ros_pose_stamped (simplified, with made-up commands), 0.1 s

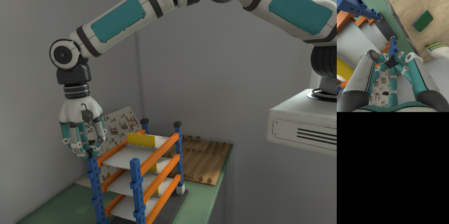R 522 487 1126, -3 -2 -100, 93 37 -3, 15, tips 0 -21 146, 17 -4 146, 7 11 144, -7 11 144, -19 -5 146. Base. Camera -13 699 1368, 69 -67 -26, -71 -71 -5
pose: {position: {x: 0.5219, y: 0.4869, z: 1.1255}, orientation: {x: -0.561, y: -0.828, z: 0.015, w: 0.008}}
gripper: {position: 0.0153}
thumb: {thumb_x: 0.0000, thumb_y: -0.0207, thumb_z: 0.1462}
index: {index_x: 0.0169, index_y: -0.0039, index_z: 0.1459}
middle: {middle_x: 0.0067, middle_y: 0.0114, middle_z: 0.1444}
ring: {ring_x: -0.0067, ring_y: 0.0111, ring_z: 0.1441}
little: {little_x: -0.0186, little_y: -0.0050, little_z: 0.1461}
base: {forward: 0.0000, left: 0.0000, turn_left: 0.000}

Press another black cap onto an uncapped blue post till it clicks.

pose: {position: {x: 0.5206, y: 0.4862, z: 1.1166}, orientation: {x: -0.561, y: -0.828, z: 0.016, w: 0.008}}
gripper: {position: 0.0005}
thumb: {thumb_x: 0.0000, thumb_y: 0.0098, thumb_z: 0.1247}
index: {index_x: -0.0200, index_y: -0.0028, index_z: 0.1179}
middle: {middle_x: 0.0106, middle_y: -0.0077, middle_z: 0.1363}
ring: {ring_x: -0.0116, ring_y: -0.0068, ring_z: 0.1362}
little: {little_x: 0.0194, little_y: -0.0057, little_z: 0.1172}
